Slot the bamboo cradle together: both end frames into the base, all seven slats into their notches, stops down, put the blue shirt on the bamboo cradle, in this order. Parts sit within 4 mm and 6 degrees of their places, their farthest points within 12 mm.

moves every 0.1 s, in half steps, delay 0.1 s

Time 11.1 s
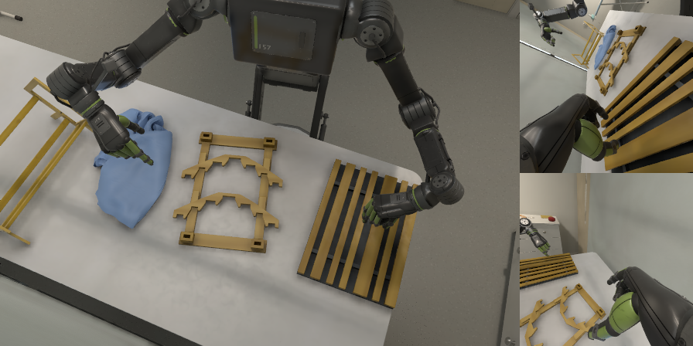C564 R426722381547588511539491408060t515496624i516598625m506544574r490540566l479539560e397732452 L576778352481592466596510473027t515482624i516424625m506456574r490460566l478461560e611754430

R536552490504464505500e509498479 L506542505494508495500
R536554490502464504500 L502528504497502498500
R539558489502462504500 L500514503
R540562490502462504500e515502471
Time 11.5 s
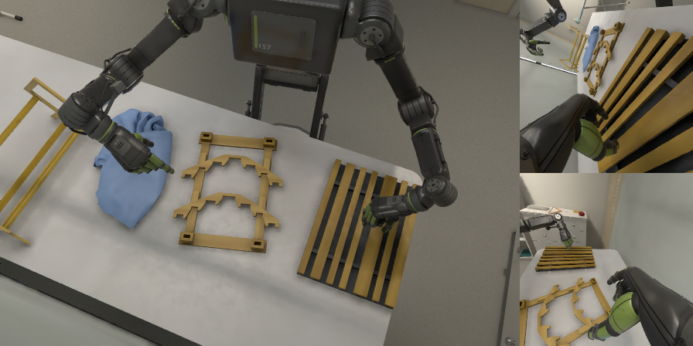C564 R433733380539589525563494423060t515496624i516598625m506544574r490540566l479539560e399732447 L577787352483591461594503466027t515482624i516424625m506456574r490460566l478461560e610755432

R543564490502464504500e515502471
R544568489502464504500
R547574488502462504500
R550576488500464503500e531504463
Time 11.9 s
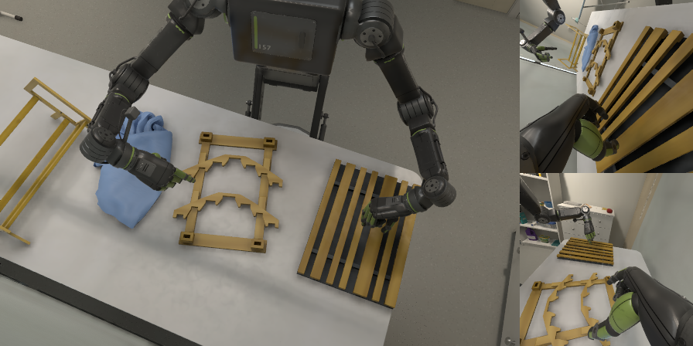C564 R442748378527589537583498444060t515496624i516598625m506544574r490540566l479539560e404734440 L577788353483591461594503466027t515482624i516424625m506456574r490460566l478461560e610755433

R554582486502464501500e535502461
R554586486502464501500
R557590488502464501500
R554586489499466502500
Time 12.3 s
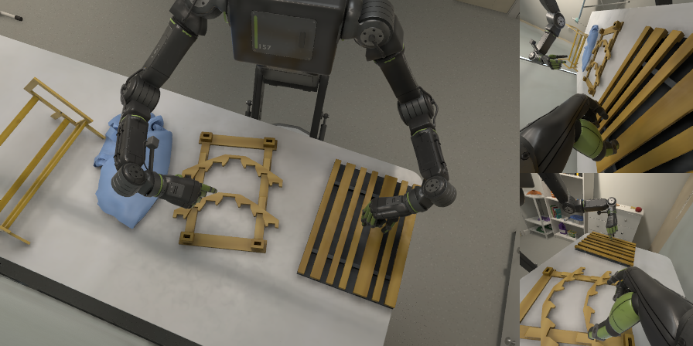C564 R453767375515588545595499470060t515496624i516598625m506544574r490540566l479539560e413736430 L577788353483591461594503466027t515482624i516424625m506456574r490460566l478461560e610755433

R542580492499474502500
R526568495500484500500
R511548499
R502528501497498500500
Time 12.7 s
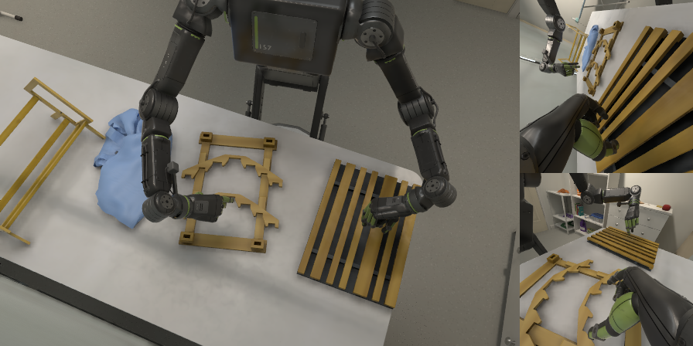C564 R462785373505588547599500490060t515496624i516598625m506544574r490540566l479539560e426738422 L577788352483591461594503466027t515482624i516424625m506456574r490460566l478461560e610755433

R499514502
hold
R500498503500500500500
hold
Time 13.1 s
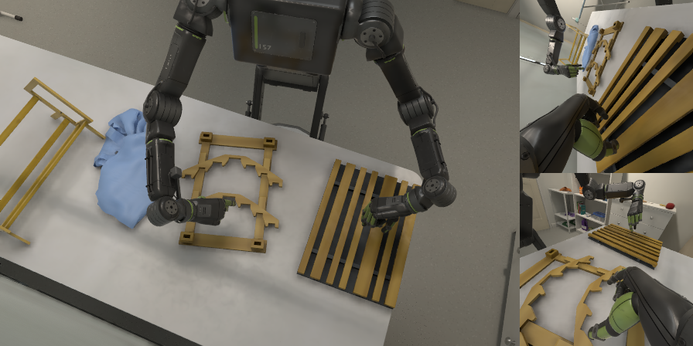C564 R463789373504588547600500491060t515496624i516598625m506544574r490540566l479539560e427739422 L577788353483591461594503466027t515482624i516424625m506456574r490460566l478461560e610755433

hold
hold
R498496503 L498496503
R496494505 L498494503
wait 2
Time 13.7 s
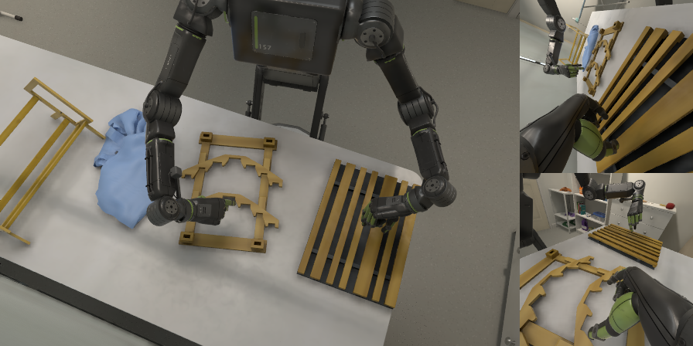C564 R462789373504588547600500491060t515496624i516598625m506544574r490540566l479539560e427739422 L577788353483591461594503466027t515482624i516424625m506456574r490460566l478461560e610755433

hold
R502508501
R503518502502500501500
R505524504503500502500
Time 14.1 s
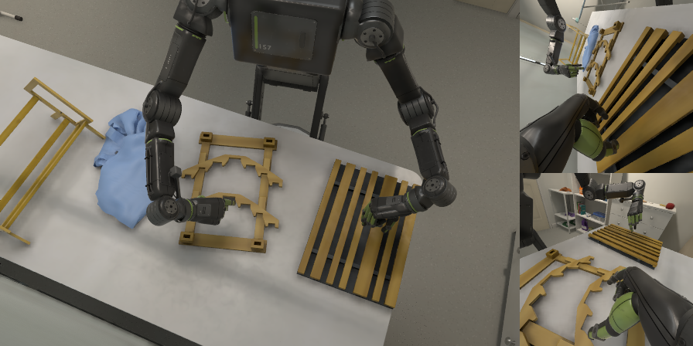C564 R463789373504588547600500491060t515496624i516598625m506544574r490540566l479539560e427739422 L577788353483591461594503466027t515482624i516424625m506456574r490460566l478461560e611755433

R506528502503502502500
R504522501
R500516503499500502500
R498516503
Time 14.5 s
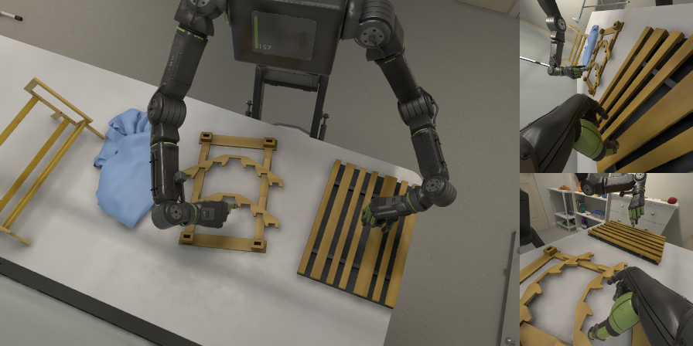C564 R464795373503587549599502490060t515496624i516598625m506544574r490540566l479539560e430739421 L577788353483591461594503466027t515482624i516424625m506456574r490460566l478461560e611755433

R498522503
R499522502
R500518503
R501512506
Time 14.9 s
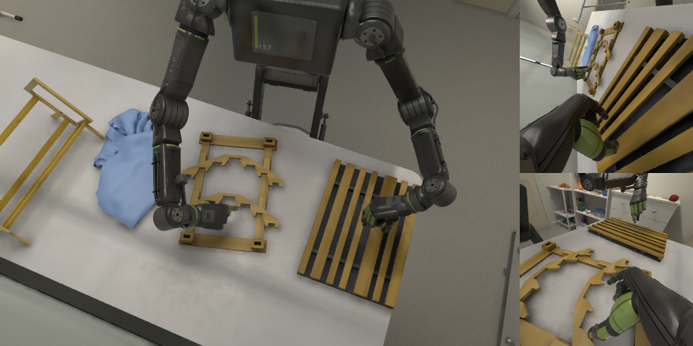C564 R464800373503587548600502490060t515496624i516598625m506544574r490540566l479539560e432740420 L577788353483591461594503466027t515482624i516424625m506456574r490460566l478461560e611755433

R498508509
R500504510
R500500510
hold
